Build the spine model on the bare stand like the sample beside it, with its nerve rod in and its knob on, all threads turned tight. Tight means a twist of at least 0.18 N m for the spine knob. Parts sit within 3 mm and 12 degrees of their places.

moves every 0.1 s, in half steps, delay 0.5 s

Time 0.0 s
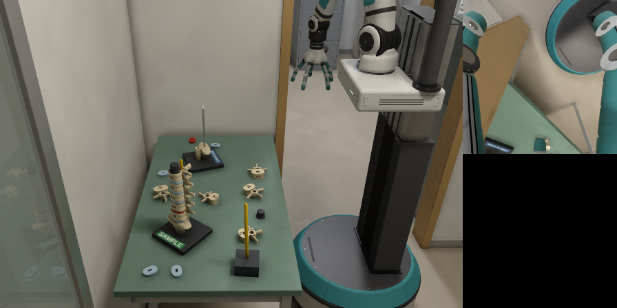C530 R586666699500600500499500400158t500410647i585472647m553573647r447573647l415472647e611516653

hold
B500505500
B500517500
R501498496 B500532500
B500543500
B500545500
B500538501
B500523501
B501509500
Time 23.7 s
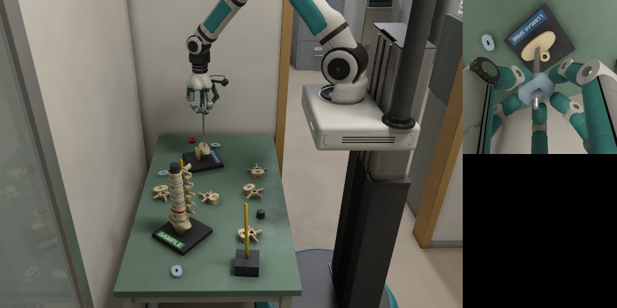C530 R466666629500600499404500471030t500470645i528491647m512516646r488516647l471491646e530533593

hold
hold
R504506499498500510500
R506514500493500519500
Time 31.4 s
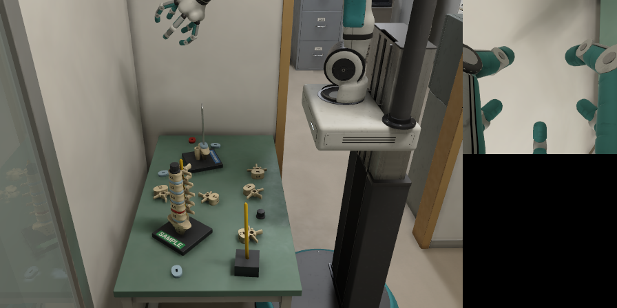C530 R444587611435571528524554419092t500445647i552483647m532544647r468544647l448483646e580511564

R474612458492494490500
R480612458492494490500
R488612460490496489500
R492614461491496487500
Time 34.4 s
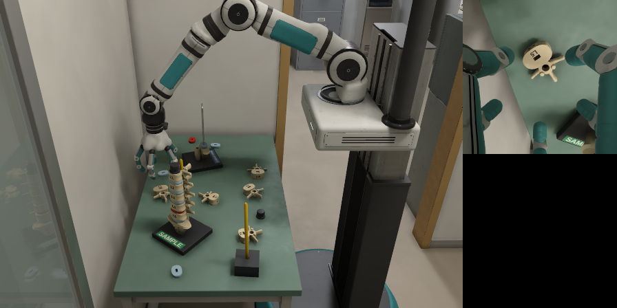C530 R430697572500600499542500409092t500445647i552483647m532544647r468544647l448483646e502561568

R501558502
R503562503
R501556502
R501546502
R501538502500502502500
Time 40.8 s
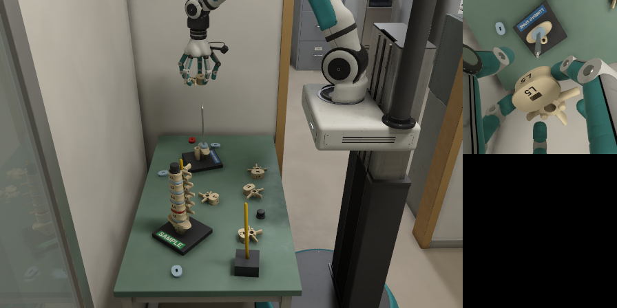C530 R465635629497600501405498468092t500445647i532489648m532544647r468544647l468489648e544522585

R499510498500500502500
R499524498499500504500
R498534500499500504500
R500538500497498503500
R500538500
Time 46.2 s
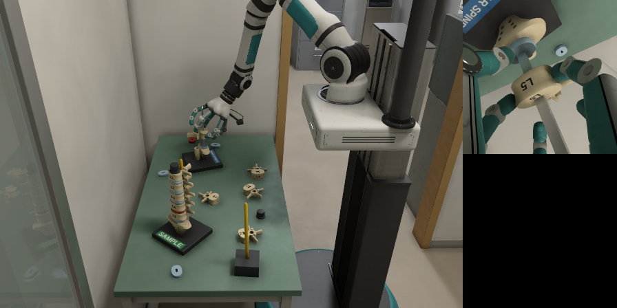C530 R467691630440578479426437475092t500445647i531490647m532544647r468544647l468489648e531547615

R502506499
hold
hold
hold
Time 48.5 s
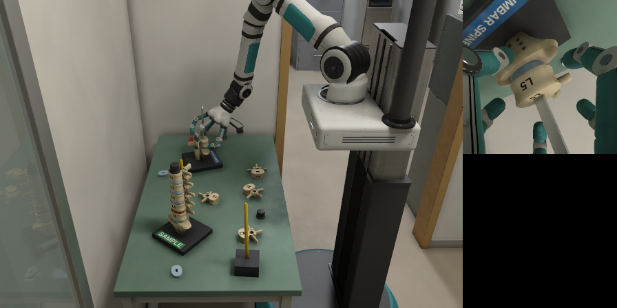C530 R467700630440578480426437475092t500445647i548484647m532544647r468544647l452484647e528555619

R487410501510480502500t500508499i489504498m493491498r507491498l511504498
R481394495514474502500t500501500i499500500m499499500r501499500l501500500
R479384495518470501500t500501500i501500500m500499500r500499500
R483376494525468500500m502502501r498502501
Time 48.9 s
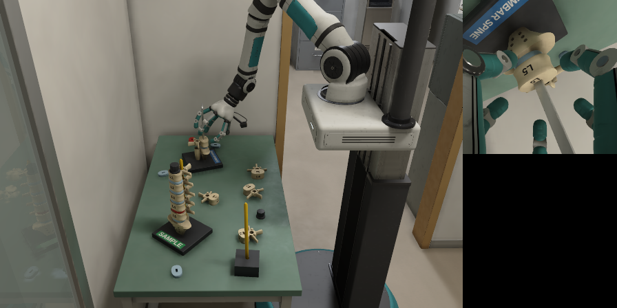C530 R472692631440578480427437474084t500450647i544485647m529540647r471540647l456485647e532550618

R490372498528468497500
R500370502533472494500l499500500
R506372510537476493500
R510376519543480493500t500499500
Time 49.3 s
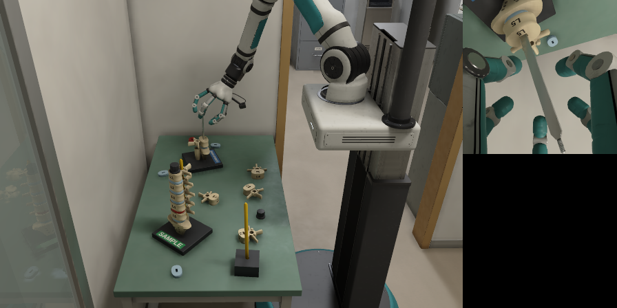C530 R469672631443579477433439457071t500456646i539487646m525535646r475535646l461487646e539536610

R513380530547486494500
R512392540546494497500
R510404550545500501500
R502422556544506505500
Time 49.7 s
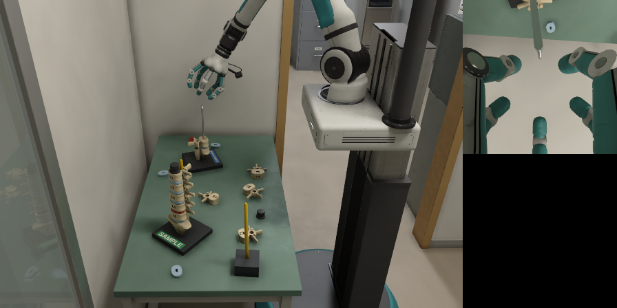C530 R467644632450585484444454431073t500456647i542486646m526536647r473536647l458486647e550522593

R496442563541510509500
R486468571535512515500
R476490576531514523500
R469518573523514524500
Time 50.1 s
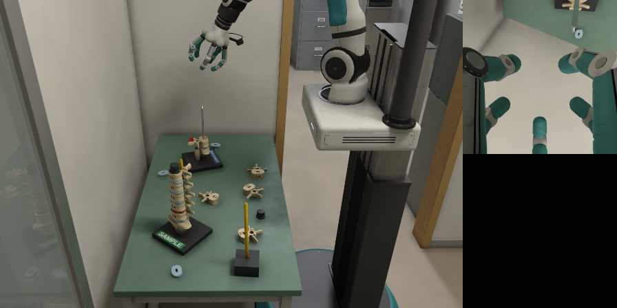C530 R470620640454588511449483416074t500455647i542486646m526536647r473536647l458486647e565513578

R465540563514512524500
R470548546508510518500
R475546527501506513500
R477542517496504509500
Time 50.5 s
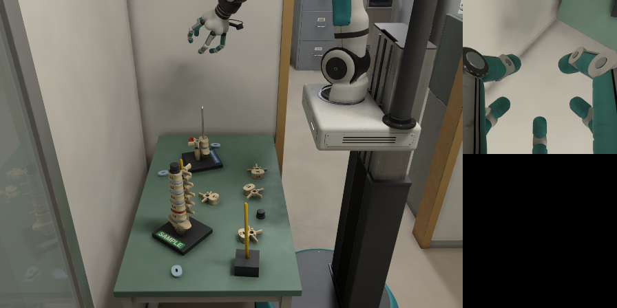C530 R467608655448576539443503418074t500455647i542486646m526536647r473536647l457486647e569512573

R480540513496504509500
R478540513496504507500
R454550503485506500500
R422564488472508495500
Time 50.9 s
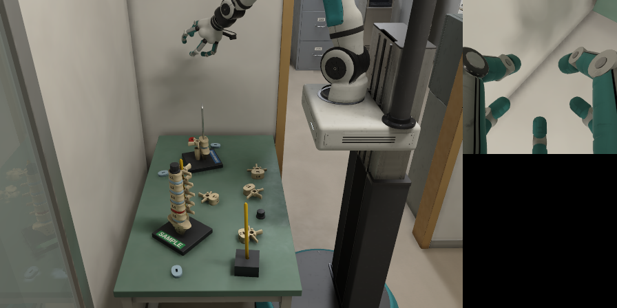C530 R460616667442564550436501423074t500455647i542486646m526536647r473536647l457486647e560515581

R416570481466512487500
R429566480464514480500
R452566488463520476500
R470574496463524476500
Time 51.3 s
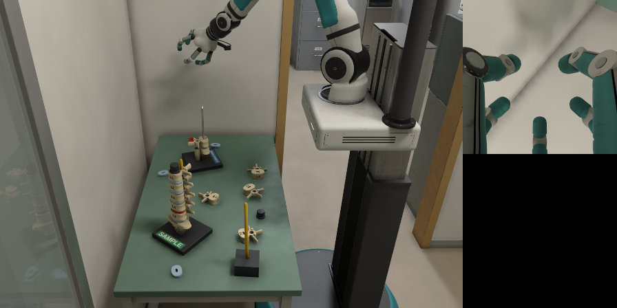C530 R455624669440562550434496425074t500455647i542486646m526536647r473536647l457486647e552519588

R489588510463530476500
R505600522465536475500
R520610528467538477500
R530614528471538478500
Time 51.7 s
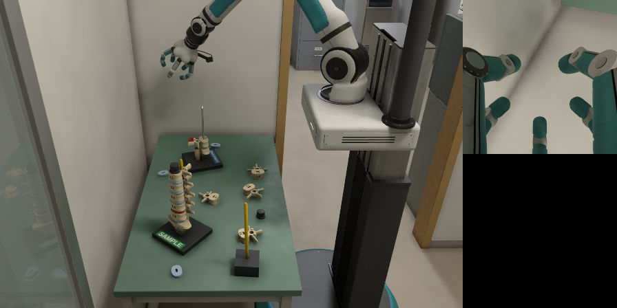C530 R437641666452580536425484436074t500455647i542486646m526536647r473536647l457486647e537529595

R537608526476536479500
R538600522480532482500
R537586516485528488500
R534576511488522489500
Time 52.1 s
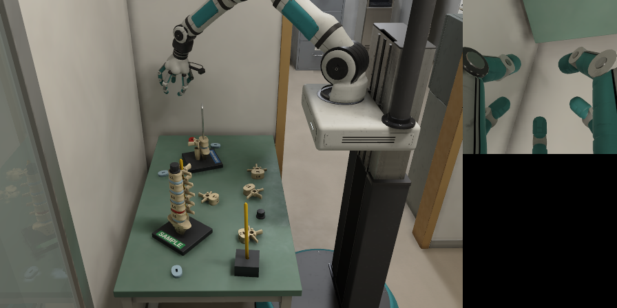C530 R436659668473594522411485457074t500455647i542486646m526536647r473536647l457486647e523546604

R527562507492516492500
R519552505495510495500
R512530501497506497500
hold
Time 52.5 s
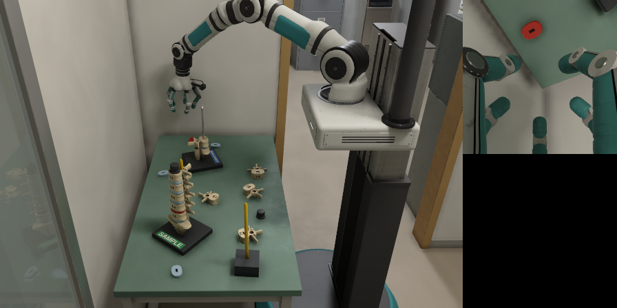C530 R444686673494600506401495488074t500455647i542486646m526536647r473536647l457486647e516567615

hold
hold
hold
R500514498t500503500i498501500m498497500r502497500l503501500
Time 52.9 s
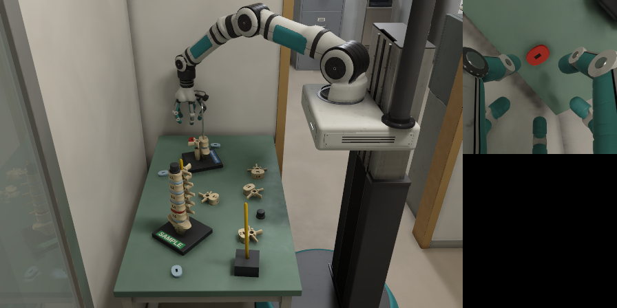C530 R449699675500600500400500499074t500455647i542486646m526536647r473536647l457486647e515580619

R500532498t500505500i496501500m497496500r503496500l505502500
R500550498501498502500t500505500i496501500m497496500r503496500
R499558498t500505500i496501500m497496500r503496500l505502500
R500562498t500502500i499500500m499499500r501499500l501500500
R500558498t500504499i495502499m496495498r504495498l506502498
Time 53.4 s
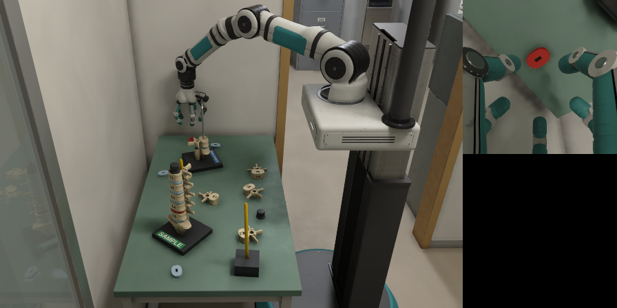C530 R449700675500600500400500500074t500455647i542486646m526536647r473536647l457486647e515582620

R502548499t500501500i499500500m499499500r501499500l502500500
R502536499m499499500r501499500l501500500
R500526498t500503499i496501499m497496499r503496499l504501499
R500518498t500501500i500500501m500500501r500500501l499500500
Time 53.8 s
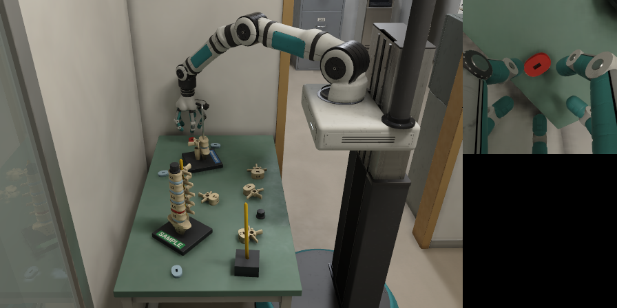C530 R449708675500600500400500499065t500459647i539487646m524533647r476533647l462488647e514590620

R500512498i499500500m500501500r500501500l499500500
R502508499t500499501r499502501
Rm501501500r499501500
Rm501501500
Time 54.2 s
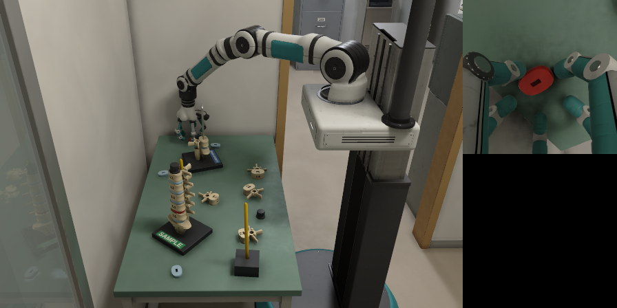C530 R449721675500600500400500499058t500462646i536488646m522530646r478530646l465489646e514600621

hold
Ri500501500
Rt500501500m500499500r501499500l501500500
R502500499t500504500i496502500m498497500r503496500l504501500
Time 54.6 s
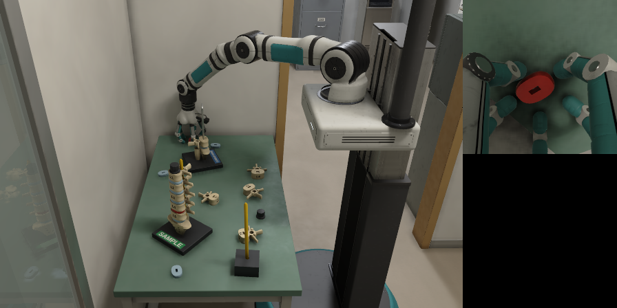C530 R449724675499600500400499499056t500464646i535488646m521529646r479529646l465489646e514604621

R502498499
Rt500504500m497497500r503496500
Rt500504500i496501500m497497500r503496500l504501500
Rt500504500m498497500r503496500
Rt500504500i496501500m498496500r503496500l504501500
Rt500504500i496501500m498496500r503496500l504501500
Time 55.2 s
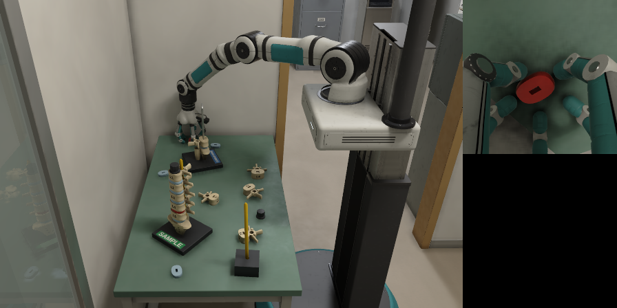C530 R449724675500600500400500499053t500466646i534489646m521528646r480528646l467489646e514604621

Rt500504500m498496500r503496500l504501500
Rt500499500i501499500m497497500r503496500l499500500
Rt500499500i501499500m497497500r503496500
Rm497497500r503496500
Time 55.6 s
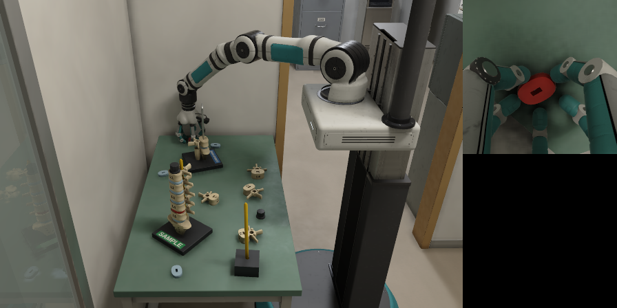C530 R449724675500600500400500499044t500470646i530490646m518525646r483523647l471490646e514603621

Rm497496500r503496500
Rm497496500r503496500
Rm497496500r500499500
Rm497496500
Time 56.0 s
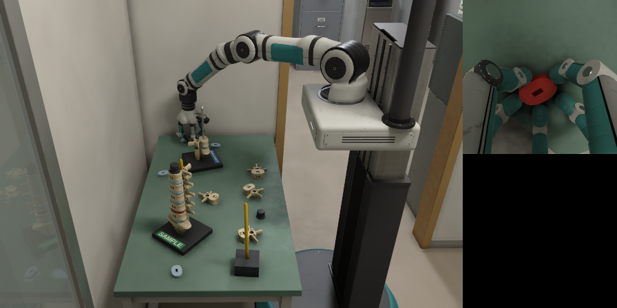C530 R449724675499600500400499499036t500472647i529491647m515521646r486519647l471491647e514603621

Rm497496500
Rt500502500i498501500m499498499r502497499l502500500
Rt500505498i494502498m497495497r505493497l506502498
Rt500509496i489504496m495492494r508490494l511503496
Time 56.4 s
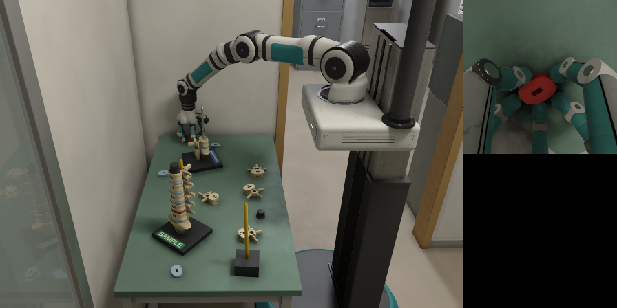C530 R449724675499600500400499499030t500471647i530490647m512517647r489516647l470491646e514603621

Rt500510496i488504495m494490494r507490494l512504495
Rm494491494
hold
Rl510503496
hold
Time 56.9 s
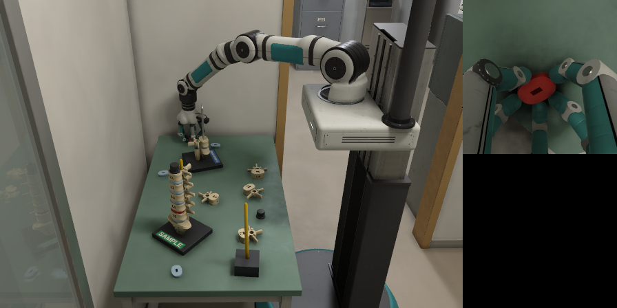C530 R449724675499600500400499499027t500471647i529491646m510515646r490514647l472491646e514603621

hold
R500482498
R500466498i489503495m496491495r505490494l510502496
R498450500501502502500
R496444499503504503500
R484438498508510510500
R472438497514514518500
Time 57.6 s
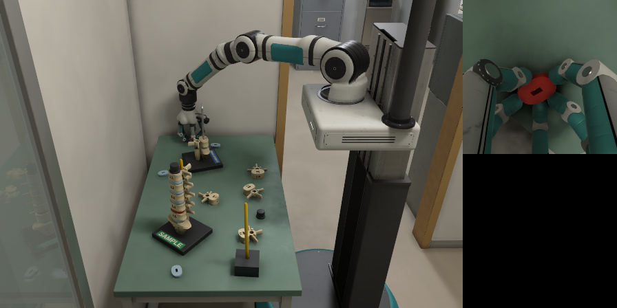C530 R449724675500600500400500499026t500472646i528491646m510514646r490514646l473491646e514603621

R463430499519506523500
R458420502522496526500
R456406503524490527500
R456396503526486527500
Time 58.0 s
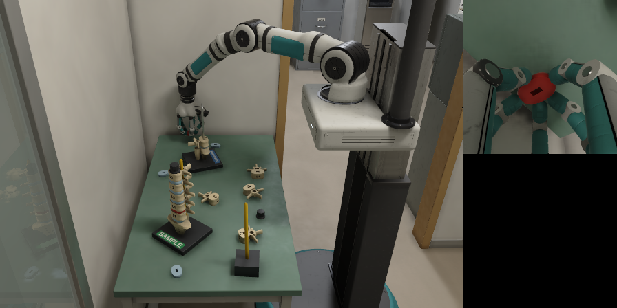C530 R447714675497600503400497501025t500472647i528491646m510514646r490514646l473491646e513594620

R461388498527482525500
R472386489524482521500i489502496m497491495r504490495
R486388474517482513500
R502392459512484503500
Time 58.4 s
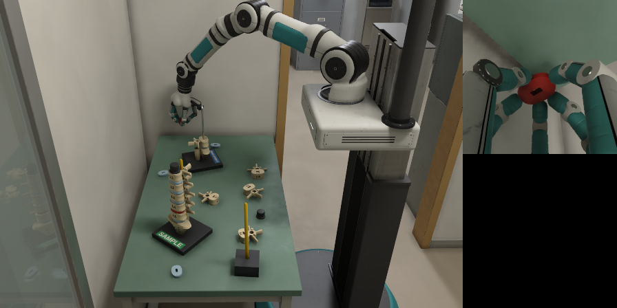C530 R438698676479596517402479501025t500472647i528491646m510514646r490514646l473491646e514576617

R521400443504486493500
R538412431496486484500
R553428423489488479500
R562440421484490473500
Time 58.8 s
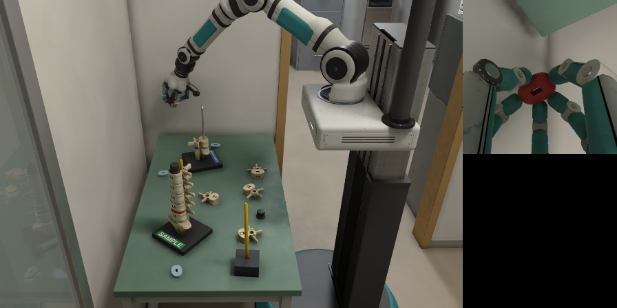C530 R430674675461587530408464484025t500472647i528491646m510514646r490514646l473491646e518557610

R568448420483492471500
R572454421483492471500
R570460427482494473500
R564466434482494475500
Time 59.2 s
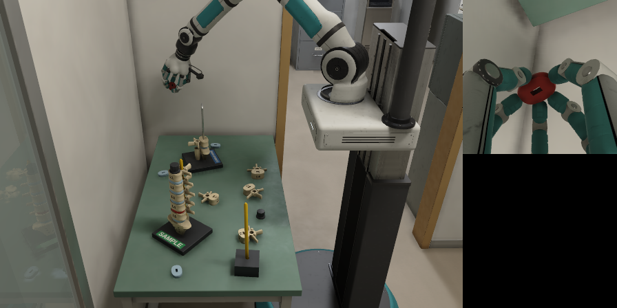C530 R435653662463589527408470473026t500472647i528490646m510514646r490513646l473491646e527540600

R558474443484494475500
R554482452487496478500
R543494461488498482500m497492496r503491495
R532504471491498487500
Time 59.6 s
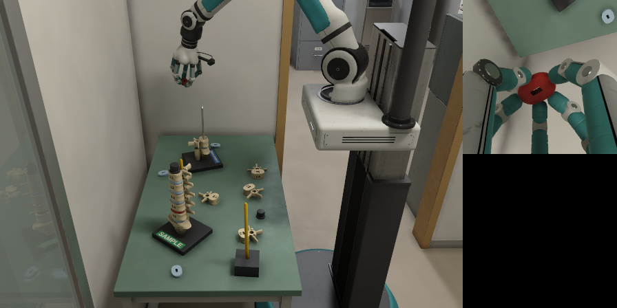C530 R448644647478596516406483470026t500472647i528490646m510514646r490513646l473491646e536529592

R519506484
hold
R504498499498500500500
hold
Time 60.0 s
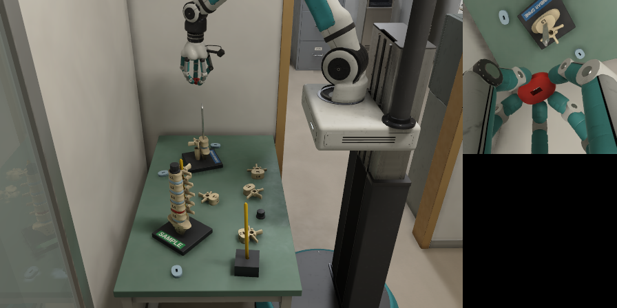C530 R462638632495600504405497468026t500472647i528490646m510514646r490513646l473491646e541524587

hold
hold
R502512500500498500500i489502496m498493497r502492496l510502496
R502526500t500509496i490502496m499494497l509502496
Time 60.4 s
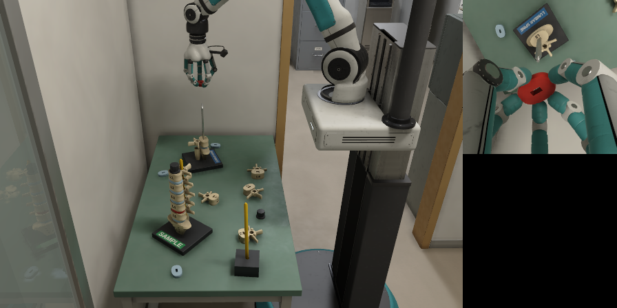C530 R466639629500600501406500467026t500472647i528490646m510514646r490513646l473491646e542523586

R500536500500498502500r502493497
R500538500i491501496
R502538500t500508496m499494498l508501497
R504536499r502493497
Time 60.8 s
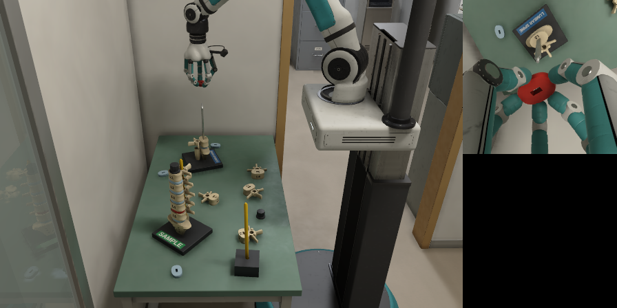C530 R466639629500600500406500467026t500472647i528490646m510514646r490513646l473491646e542523586

R504532499
R502526500
R502520500
R502518500
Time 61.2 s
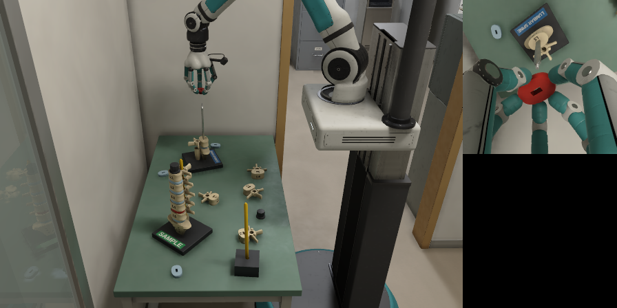C530 R465647629499600500406499465026t500472646i528490646m511514646r490514646l473491646e539525588

R502514500
R502510499
R502508499
R502506499
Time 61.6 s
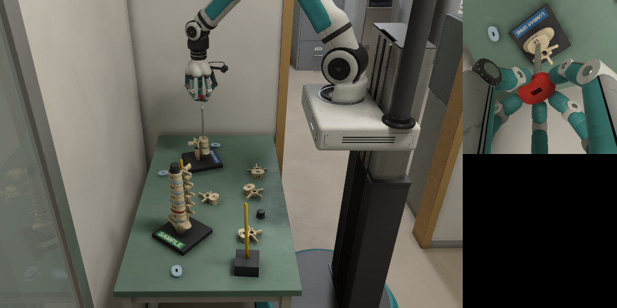C530 R466654629499600500406499465026t500472646i528490646m511514646r489514646l473491646e536528590

R502506500
R502506500
R502504500
hold
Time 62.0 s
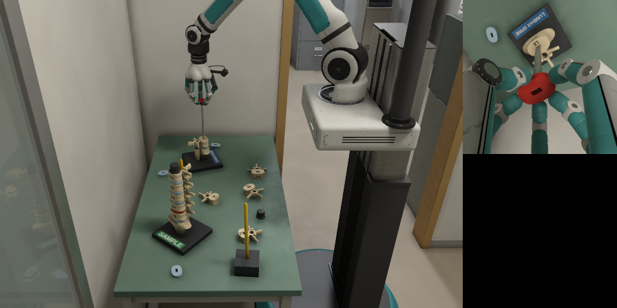C530 R466657629499600500406499465026t500472646i528490646m511514646r489514646l473491646e534529591

hold
hold
R502506499498498500500
R502514499
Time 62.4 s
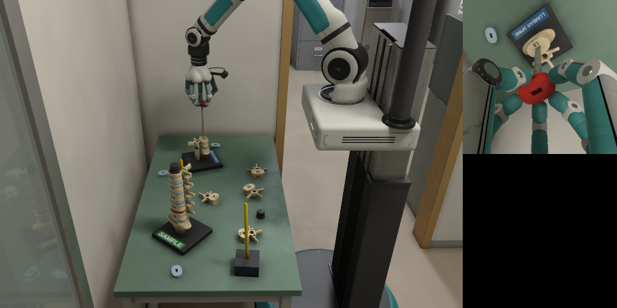C530 R466659629499600500406499465026t500472646i528490646m511514646r489514646l473491646e533530591

R500520498
R502524499
R502526500
R502518499
R502508499
hold
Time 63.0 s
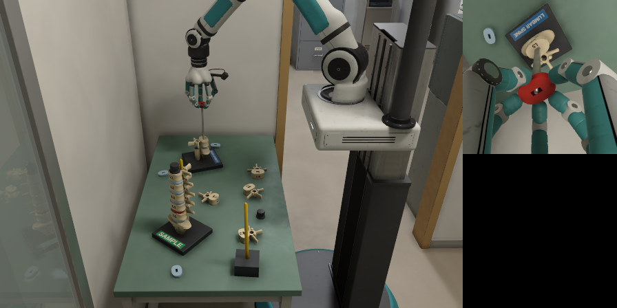C530 R466661629499600499406499465026t500472646i528490646m511514646r489514646l473491646e532531592

hold
hold
Rt500497499i499501500m501502500r500499500l501501500
Rr500499500
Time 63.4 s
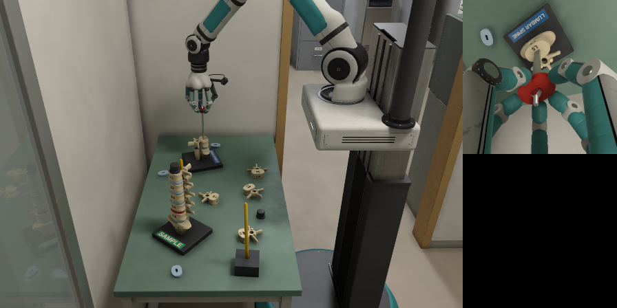C530 R465666629499600499406499465026t500472646i528490646m511514646r489514646l472491646e530533593

Rr500499500
Rt500496500m501501500r501499499
Rt500495501
Rt500494501
Rt500494501r501498499
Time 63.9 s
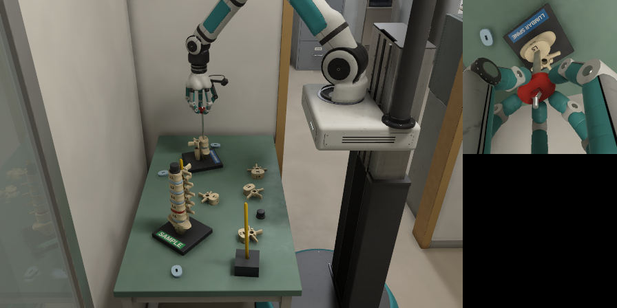C530 R465666629499600499406499465027t500471646i528490646m511514646r489514647l472491646e530533593

hold
hold
hold
R504506499498500510500
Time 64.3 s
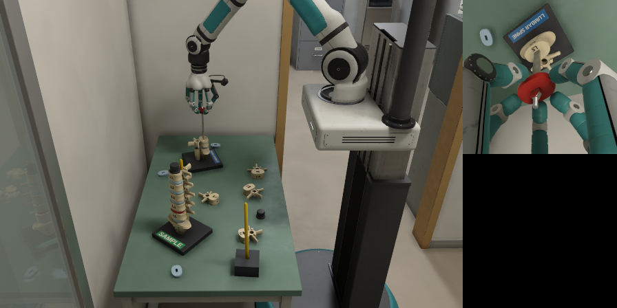C530 R466666629499600499406499465033t500465646i529490646m512516646r489515647l471491647e530533593

R506512500493500519500
R508514502492500525500
R508516502491500527500
R508516502492500525500
R506514501492500523500
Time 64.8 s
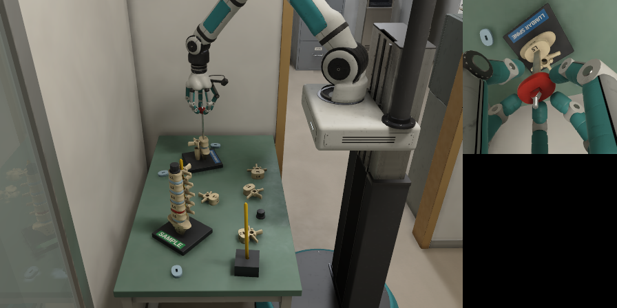C530 R466666629499600499406499465036t500461646i529490646m512516646r489515647l471491647e530533593

R506514500493500521500
R506514500493500519500
R506512501493500519500
R506512501493500519500
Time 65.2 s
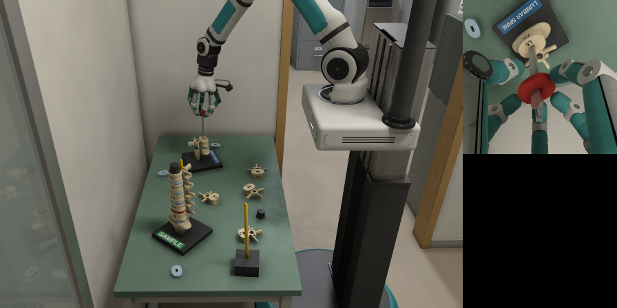C530 R466670629483598494408482465036t500461646i529491646m512516646r489515647l471491647e533532596

R506512500493500519500
R506514500493500519500t500495500m500499500
R506516500492500523500
R506518501492500523500t500495500i499500500l502500500
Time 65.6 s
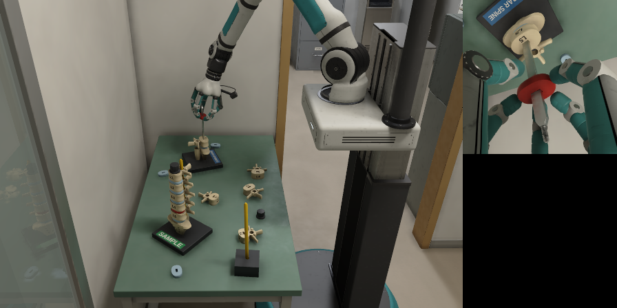C530 R466673629468594489412466467036t500461646i529491646m512516646r489515647l471491647e535532599

R504524501496500517500t500495500r499500500
R504534501498500510500t500495500
R502540499t500495500i499501500r500501500
R502544499
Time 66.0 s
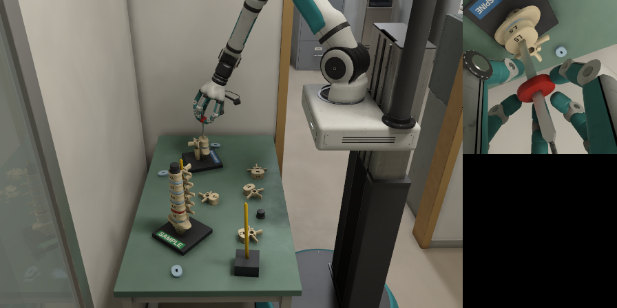C530 R467676629455588484418452469036t500460646i529491646m512516646r490514646l471492647e536535604

R502542499
R502536500
R502530499
R502524499
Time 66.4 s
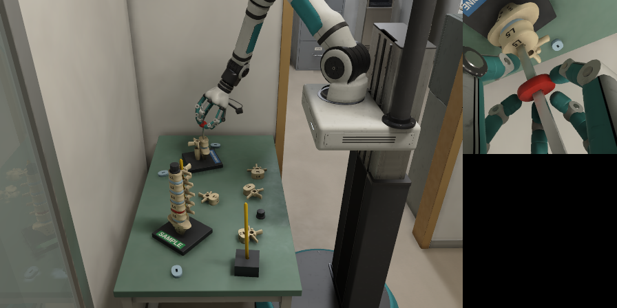C530 R467681630445581481424442471039t500454646i529491647m512516646r490513646l471492647e534540610

R502516499
R502510499
R502506499
Rl501500500
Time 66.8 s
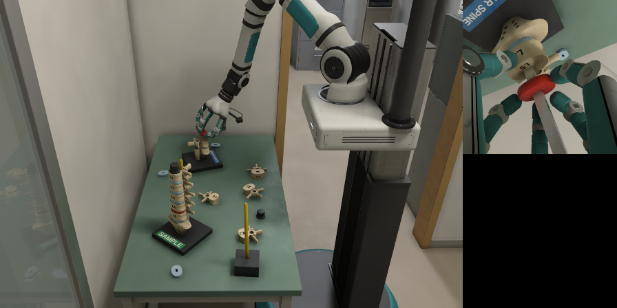C530 R467691630444581480425441471042t500450646i529492647m512516646r490514646l471491647e531547614

hold
R500500498i500499500
hold
R500498498l500499500
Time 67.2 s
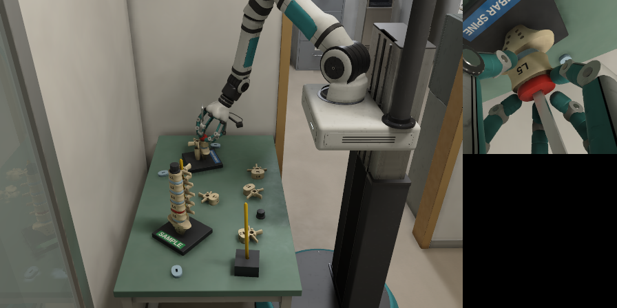C530 R467695630444581480425441471042t500450646i529492647m512516646r490514646l471491647e529550616

R500496498i501500500l499500500
Rt500499500m501501500r499501500l499500500
Rt500498500i501500500l499500500
Ri502500500m501502500r499502500l499500500
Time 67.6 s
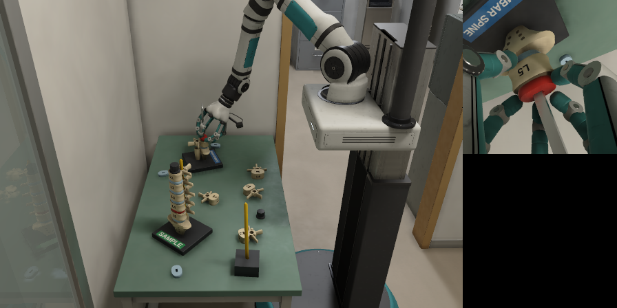C530 R467696630444581480425441471042t500450646i529493646m512516646r490514646l471493647e529550616

Rt500496500i503499500m502503500r498503500l497499500
Rt500493500i508496500m505508500r495508500l492497500
Rt500490500i514494500m509513500r491513500l486494499
Rt500489500i517492500m512517500r488517500l482492499
